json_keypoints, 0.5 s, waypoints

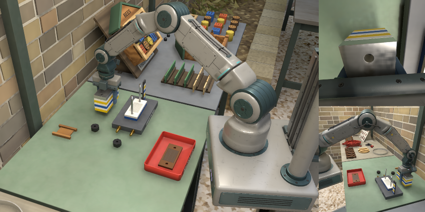R 581 -330 51, 0 0 -100, -97 26 0, 56. Base. Camera 339 897 944, 1 -80 -60, -100 -5 5
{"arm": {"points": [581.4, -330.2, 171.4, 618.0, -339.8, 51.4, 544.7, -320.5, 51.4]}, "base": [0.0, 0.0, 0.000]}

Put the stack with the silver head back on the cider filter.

{"arm": {"points": [579.2, -329.0, 228.2, 611.1, -337.1, 108.2, 547.6, -320.3, 108.1]}, "base": [0.1, 0.0, 0.000]}
